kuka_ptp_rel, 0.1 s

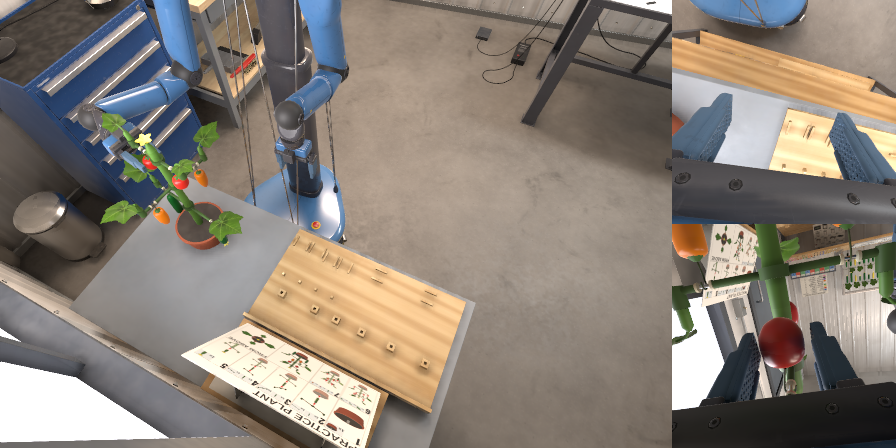R joints 19 3 102 82 -98 -77, 482 -124 352, 23 96 -17, -97 24 0, 49. L joints 0 -24 136 0 -112 0, 275 216 225, 0 0 -100, 0 100 0, 94. Torso joints 825. Base. Camera 900 612 1158, -45 -20 -87, -37 93 -2

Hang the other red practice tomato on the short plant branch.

R: PTP_REL {A1 0.39, A2 0.00, A3 0.07, A4 0.10, A5 -0.38, A6 0.01}
